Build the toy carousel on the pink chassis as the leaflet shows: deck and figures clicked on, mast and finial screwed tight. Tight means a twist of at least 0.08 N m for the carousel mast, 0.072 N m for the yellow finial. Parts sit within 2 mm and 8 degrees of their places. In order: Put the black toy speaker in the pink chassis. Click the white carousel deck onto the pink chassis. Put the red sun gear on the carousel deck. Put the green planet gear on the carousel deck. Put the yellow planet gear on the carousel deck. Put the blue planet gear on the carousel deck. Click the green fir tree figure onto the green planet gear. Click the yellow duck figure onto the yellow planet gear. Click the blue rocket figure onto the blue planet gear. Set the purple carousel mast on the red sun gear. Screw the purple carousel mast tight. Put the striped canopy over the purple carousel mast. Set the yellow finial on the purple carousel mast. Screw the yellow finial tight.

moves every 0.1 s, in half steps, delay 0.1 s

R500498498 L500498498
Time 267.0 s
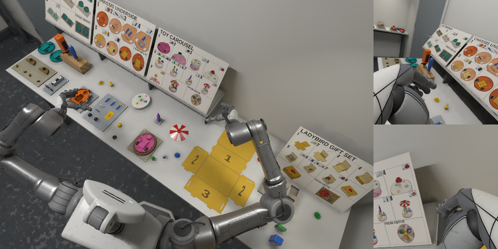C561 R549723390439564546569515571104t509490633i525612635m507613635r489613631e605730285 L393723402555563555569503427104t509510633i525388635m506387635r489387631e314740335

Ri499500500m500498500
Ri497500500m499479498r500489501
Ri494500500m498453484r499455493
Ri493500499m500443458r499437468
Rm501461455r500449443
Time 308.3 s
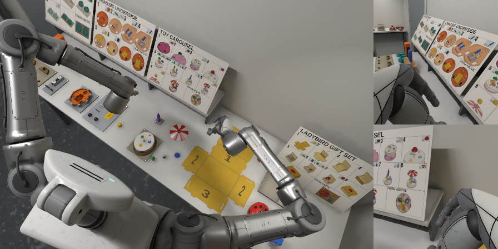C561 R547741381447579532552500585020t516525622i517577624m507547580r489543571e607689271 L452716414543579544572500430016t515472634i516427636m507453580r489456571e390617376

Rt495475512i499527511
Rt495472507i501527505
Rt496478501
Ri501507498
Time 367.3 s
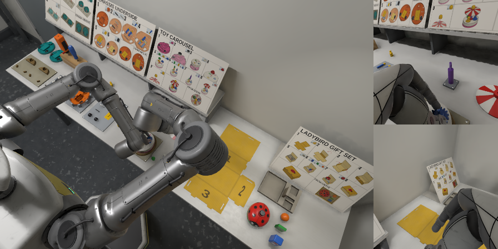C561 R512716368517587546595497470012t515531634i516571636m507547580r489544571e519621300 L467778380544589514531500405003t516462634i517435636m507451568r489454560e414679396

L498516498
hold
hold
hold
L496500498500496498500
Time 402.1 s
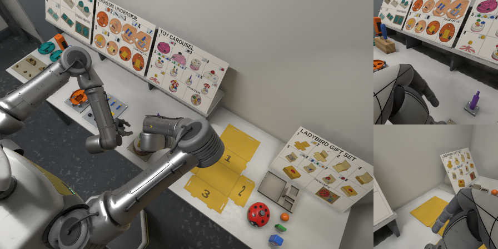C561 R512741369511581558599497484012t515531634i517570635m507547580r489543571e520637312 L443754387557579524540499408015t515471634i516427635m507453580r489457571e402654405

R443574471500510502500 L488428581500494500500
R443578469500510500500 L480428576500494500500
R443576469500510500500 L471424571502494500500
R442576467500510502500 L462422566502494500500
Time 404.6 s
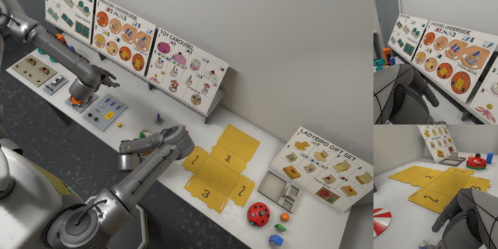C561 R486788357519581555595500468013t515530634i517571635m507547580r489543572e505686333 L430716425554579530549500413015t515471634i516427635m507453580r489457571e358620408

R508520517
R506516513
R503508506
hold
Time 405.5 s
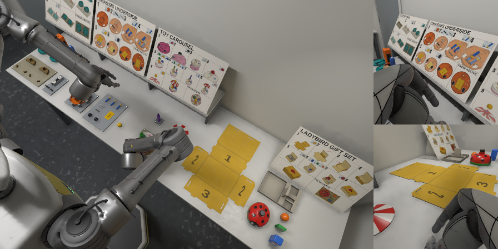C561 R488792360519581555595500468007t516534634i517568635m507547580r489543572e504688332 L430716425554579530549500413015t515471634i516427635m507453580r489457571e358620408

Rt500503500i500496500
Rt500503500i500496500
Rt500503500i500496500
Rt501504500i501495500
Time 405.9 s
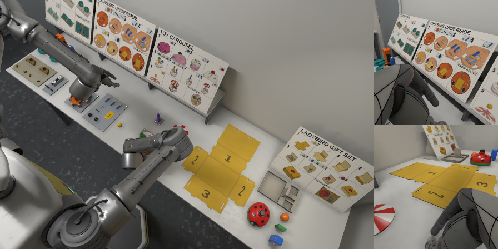C561 R488792360519581555595500468002t516537634i517563636m507547580r489543572e504688332 L430716425554579530549500413015t515471634i516427635m507453580r489457571e358620408

Rt500500499i500499500
Rt500504498i501496498m500500499r500500499
Rt501507498i501493497m500500496r500500497
Rt501507499i501494498
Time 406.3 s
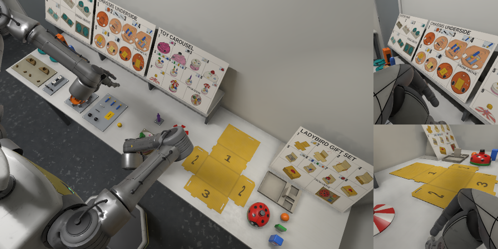C561 R488792360519581555595500468000t516538634i517561635m507547579r489543570e504688332 L430716425554579530549500413015t515471634i516427635m507453580r489457571e358620408

R500498498t500506499m500500496r500500497
R500490498t501506498m500500497r500500497
R500480498i501493498m500500497r500500497
R500470498m500500497r500500497
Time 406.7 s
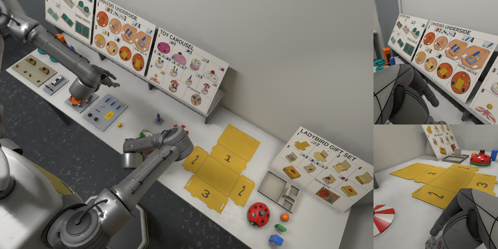C561 R488790360519581555595500468000t517538634i517561635m507547574r489543566e505687332 L430716425554579530549500413015t515471634i516427635m507453580r489457571e358620408

R498466498
R498476498t501507498i501494498m500500497r500501497
hold
hold
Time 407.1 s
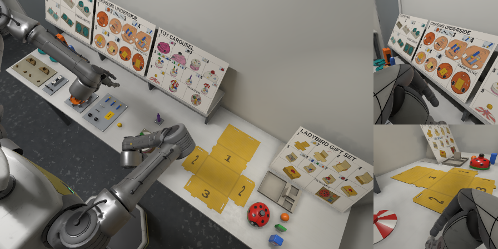C561 R488786360518581555595500468000t517538634i518561635m507547571r489544563e506683333 L430716425554579530549500413015t515471634i516427635m507453580r489457571e358620408

Rt501507498m500501499r500502499
R496496501
R475476519498500500500
R455454539
R442442547496500501500
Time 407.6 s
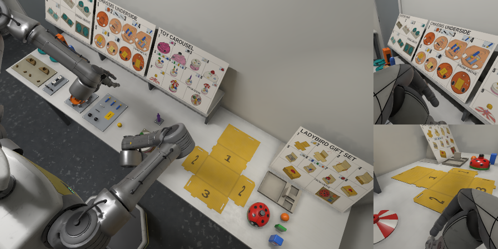C561 R485783363519582554595500468000t517538634i518561635m507548570r489546562e503680335 L430716425554579530549500413015t515471634i516427635m507453580r489457571e358620408

R440440549496500501500
R440440549496500501500
R444446545498500502500
R457468535498500502500
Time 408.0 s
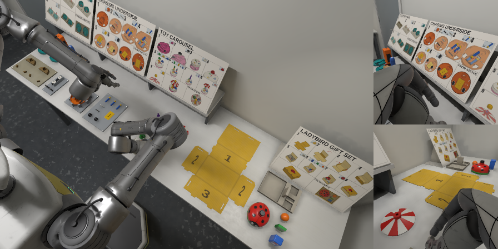C561 R472771374518584552595499468000t517538634i518561635m507548570r489546562e495673341 L430716425554579530549500413015t515471634i516427635m507453580r489457571e358620408

R473494523
R487518508500500502500
R496532500
R500524496
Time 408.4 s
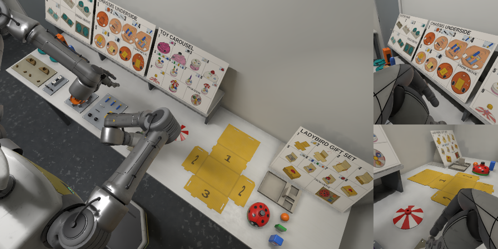C561 R467770378518584551595500468000t517538634i518561635m507548570r489546562e492674343 L430716425554579530549500413015t515471634i516427635m507453580r489457571e358620408

hold
hold
hold
hold
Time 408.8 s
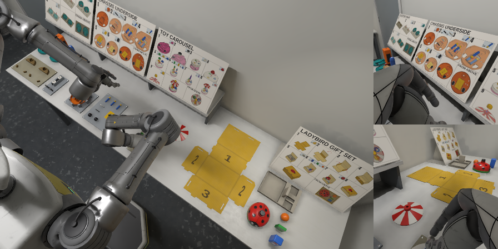C561 R467773378517584551595500468000t517538634i518561635m507548570r489546562e492677343 L430716425554579530549500413015t515471634i516427635m507453580r489457571e358620408

R502502498
R502506498
R500508498
R500506496
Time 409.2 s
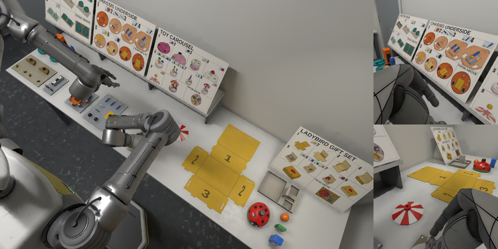C561 R467774378517584551595500468000t517538634i518561635m507548570r489546562e492677343 L430716425554579530549500413015t515471634i516427635m507453580r489457571e358620408

R500508496
R500508496
R500506498
hold
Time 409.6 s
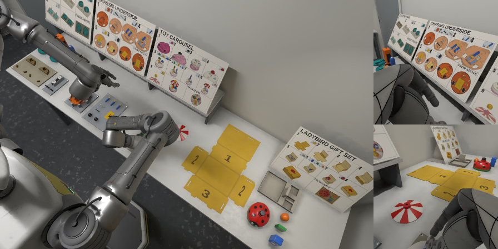C561 R467776378517584551595500468000t517538634i518561635m507548570r489546562e491679343 L430716425554579530549500413015t515471634i516427635m507453580r489457571e358620408

hold
hold
Rt502509498i501492498m500500499
R500502496i501492497r500500499
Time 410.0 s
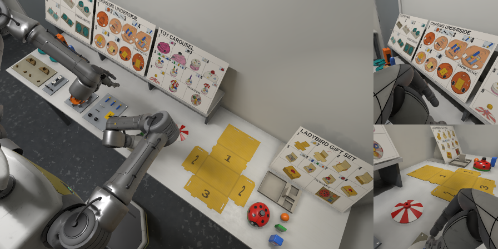C561 R467776378517584551595500468000t517539634i518561635m507548570r489546562e491679343 L430716425554579530549500413015t515471634i516427635m507453580r489457571e358620408

Ri501491497m500500498
R500506498t502509497
R500508498
R500510498
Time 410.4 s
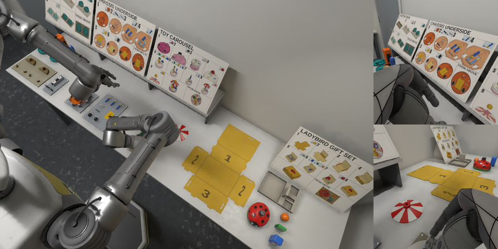C561 R467777378517584551595500468000t517539634i517561635m507548568r489546561e491679343 L430716425554579530549500413015t515471634i516427635m507453580r489457571e358620408

hold
R500510498
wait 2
R502504498t501507498i501493498
R502500498t500502499i500498499
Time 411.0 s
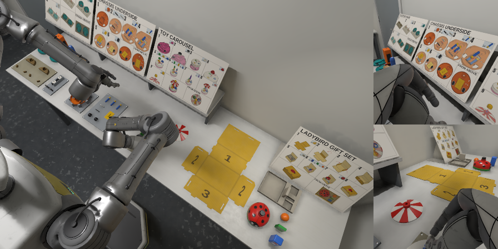C561 R467777378517584551595500468000t517539634i517561635m507548568r489546561e491680343 L430716425554579530549500413015t515471634i516427635m507453580r489457571e358620408

R500500498t500499500i500501500
hold
Ri500501500
R500500498t500499500i500501500
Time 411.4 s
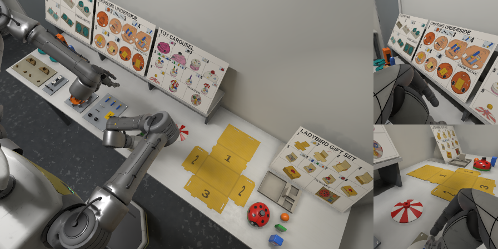C561 R467777378517584551595500468002t516537634i517562635m507548568r489546561e491679343 L430716425554579530549500413015t515471634i516427635m507453580r489457571e358620408

R499494494t499497500i499503500
R497486490t499494500i499507500m500499503r500499503
R494474483m500500505r500499506
R493464479t500498500m500497506r500499506
R491458473i500501500m499499507r500499506
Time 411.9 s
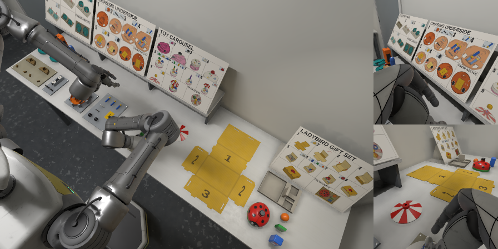C561 R466773376517584551595500468011t515531634i516569635m507548572r489545565e492676343 L430716425554579530549500413015t515471634i516427635m507453580r489457571e358620408

R489458472r500498504
R492470481m500501504r500499503
hold
Rm500501502
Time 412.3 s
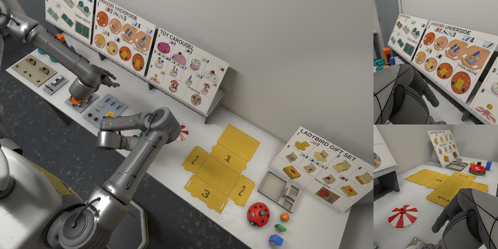C561 R464766372517584551595500468010t516532634i517570635m507546578r489543571e493672342 L430716425554579530549500413015t515471634i516427635m507453580r489457571e358620408

hold
L500492496
Rm500500501 L500460496
R500498496 L500424496
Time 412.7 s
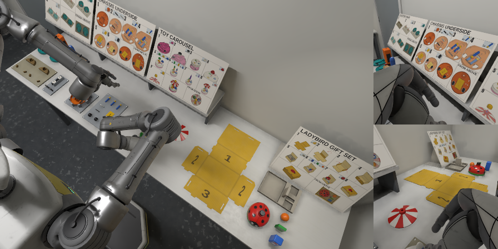C561 R464766372517584551595500468011t516532634i517570635m507547579r489544571e493672342 L430715425554579530549500413015t515471634i516427635m507453580r489457571e356618407

L499402496e456450468
L499400496e454452466
L500402498e456460468
L502410498e461468473
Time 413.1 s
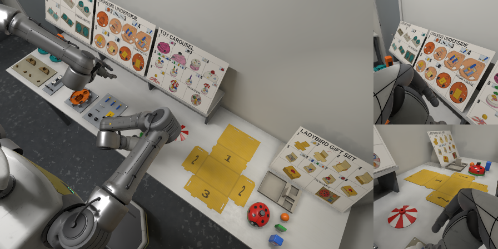C561 R464766372517584551595500468011t516532634i517570635m507547580r489544571e493673342 L429695425554579531549500413015t515471634i516427635m507453580r489457571e346608400

L502442498
L502478496
hold
hold
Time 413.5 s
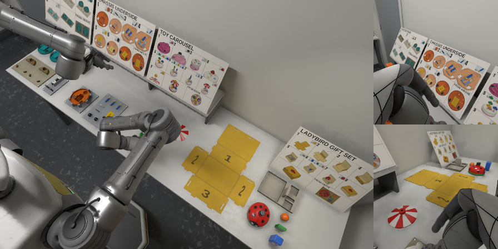C561 R464766372517584551595500468011t516532634i517570635m507547580r489544571e493672342 L430686425554579530549500413015t515471634i516427635m507453580r489457571e342605398

L500498496
hold
hold
hold
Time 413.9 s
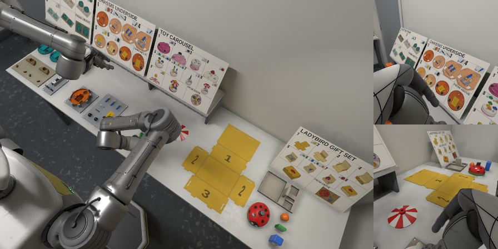C561 R464766372517584551595500468011t516532634i517570635m507547580r489544571e493672342 L430686425554579530549500413015t515471634i516427635m507453580r489457571e342605398

L500498496
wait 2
Rt500499501i500502501m500500501
Rt498490502i500512502m499501512
Rt496476502i501526502m498514535
Rt494466500i504531500m498544550
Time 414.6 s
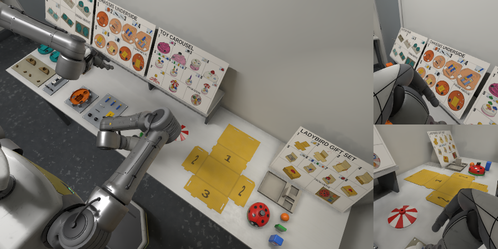C561 R464766372517584551595500468021t514526635i517578637m506547589r489544571e493672342 L430686425554579530549500413015t515471634i516427635m507453580r489457571e342605398

Rt495469497i508528497m500556539
Rm502548516
Ri505508498m502526502
hold
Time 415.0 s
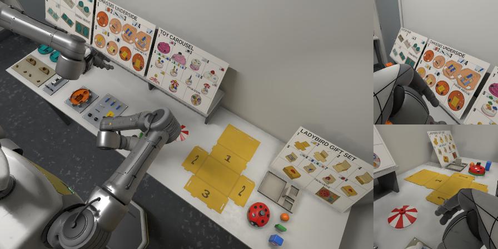C561 R464766372517584551595500468098t509492634i524610635m506602636r489544571e493672342 L430686425554579530549500413015t515471634i516427635m507453580r489457571e342605398

hold
R506486519494488499500t501505501i500494501m500495500
R513476542484476498500t501509501i500490501m500491500
R517470555480470498500t502511500i500489500m500489500
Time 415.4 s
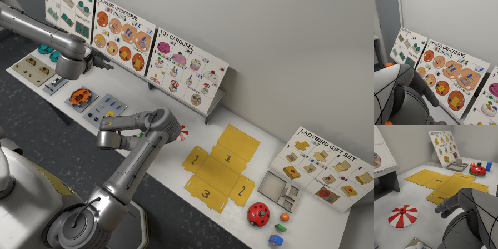C561 R465765375515586549596499473100t509493634i526608636m507609635r489544571e493668342 L430686425554579530549500413015t515471634i516427635m507453580r489457571e342605398

R515474556480470500500t502510500i500490500m500489500
R517480557480470500500t502509500i500490500m500489500
R517486557480470498500t502509500i500490500m500489500
R517490559482470498500t502510500i500490500m500490500
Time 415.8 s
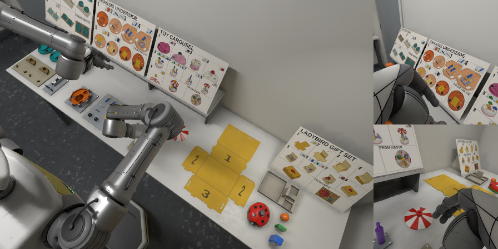C561 R468761386507593537600495495072t511506634i526594636m507594635r489544571e495660341 L430686425554579530549500413015t515471634i516427635m507453580r489457571e342605398

R517494559482470498500t502511500i500490500m500490500
R517496559480470498500t502510500i500489500m500489500
R517498559480470498500t502510500i500489500m500489500
R515500560482470500500t501509500i500494500m500495500
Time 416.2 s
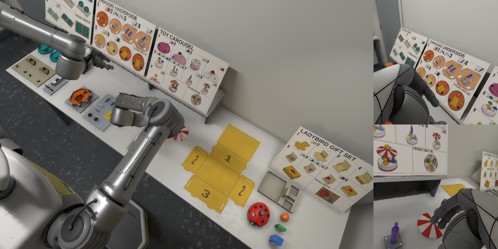C561 R471760399502597524598494517045t513519634i526581636m507581636r489544571e494657341 L430686425554579530549500413015t515471634i516427635m507453580r489457571e342605398

R515504558482472500500t501508500i500495500m500495500
R515510556482470498500t500502500i500496500m500496500
R513518554482470498500t500502500
R512524552484472498500t500503499i500497499m500498499
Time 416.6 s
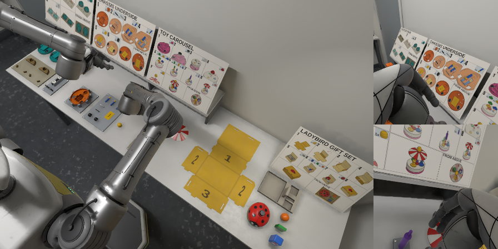C561 R474762410500599512594496535031t515527634i526574636m507574636r489544571e493659342 L430686425554579530549500413015t515471634i516427635m507453580r489457571e342605398

R510530546486476498500t500500501i500499500m500499500
R506536529490484499500t499500500m500499500
R503540510496492500500t500504499i500498499m500497499r500500499
R500526500t500501500i500501500m500501500r500500501
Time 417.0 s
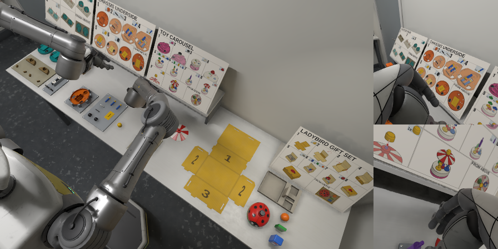C561 R476768419500600500586500551029t515528634i526572636m507572635r489544571e490667344 L430686425554579530549500413015t515471634i516427635m507453580r489457571e342605398

Rm500501500r500500501
hold
hold
R502510496
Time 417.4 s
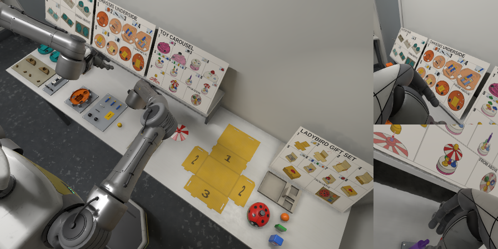C561 R476772419500600500586500552028t515529634i526573635m507572635r489544572e489669344 L430686425554579530549500413015t515471634i516427635m507453580r489457571e342605398

R503524494
R503532494
R502534496
R502534496
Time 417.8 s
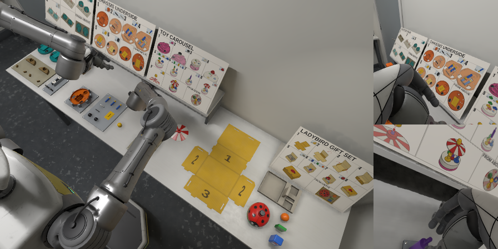C561 R477777419500600500586500551028t515529634i526573636m507572635r489544572e488674345 L430686425554579530549500413015t515471634i516427635m507453580r489457571e342605398

R500532498500498500500
R500528496
R502522496
R500512496
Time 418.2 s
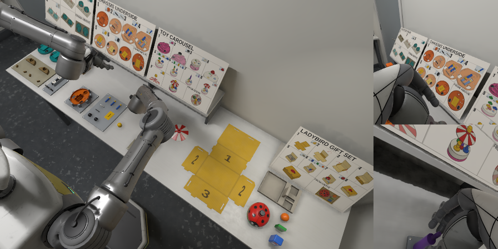C561 R477783419500600499585500552028t515529634i526573636m507572635r489544572e487678345 L430686425554579530549500413015t515471634i516427635m507453580r489457571e342605398

hold
hold
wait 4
R502496496
hold
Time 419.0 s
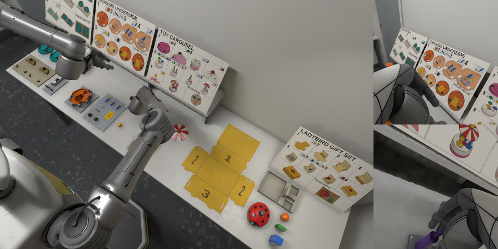C561 R477785419500600500585500552028t515529634i526573636m507572635r489544572e487680345 L430686425554579530549500413015t515471634i516427635m507453580r489457571e342605398

hold
R498498498
Rt500503500i500498500m500499500
Rt501506500i500495500m500496500
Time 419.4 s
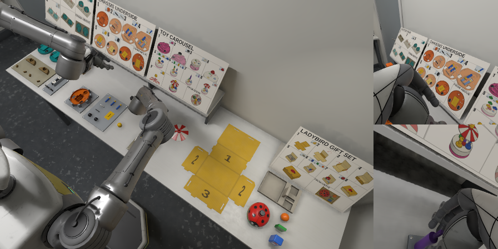C561 R477784419500600500585500552028t515529634i526573636m507572635r489544572e487679345 L430686425554579530549500413015t515471634i516427635m507453580r489457571e342605398

Ri500495500m500496500
Rt501505500i500494500m500496500
Rt501504500i500494500m500496500
Rt501504500i500494500m500496500
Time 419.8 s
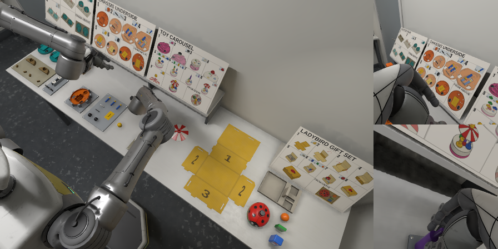C561 R477784419500600500585500552016t516535634i526566636m507568635r489544572e487679345 L430686425554579530549500413015t515471634i516427635m507453580r489457571e342605398

Rt500499500i500499500m500495501
Rm500495500
Rt500500499m500498499
Rt501508498i499495499r500500499
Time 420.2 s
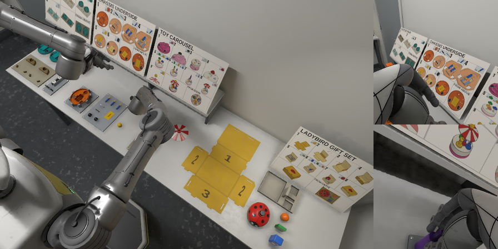C561 R477784419500600500585500552014t516533635i526565636m507563636r489544572e487679345 L430686425554579530549500413015t515471634i516427635m507453580r489457571e342605398

Rt502513497i499493498m500498498r500500497
Rt501510498i499494499m500498499
R500496496t501509498i499494498m500497499r500500497
R500490496t501509498r500500497
